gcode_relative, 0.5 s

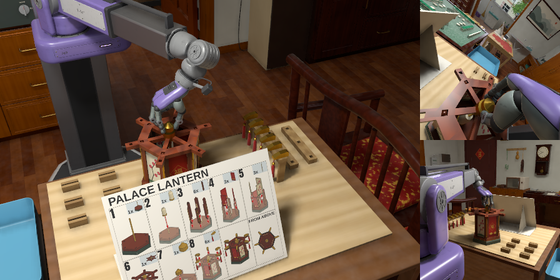R 713 176 1033, 1 0 -100, -11 -99 0, 23, tips 15 28 122, 24 65 123, 6 66 123, -8 29 65, -17 31 57. Base. Camera 1679 -77 1803, -72 28 -64, 37 93 -1

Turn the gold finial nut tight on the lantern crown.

G91 G1 X0.4 Y-0.3 Z-0.7 A-0.2 B0.0 C-5.6 S7.9
M100 (thumb) -1.2 -3.2 1.7
M100 (middle) 0.0 1.4 -0.2
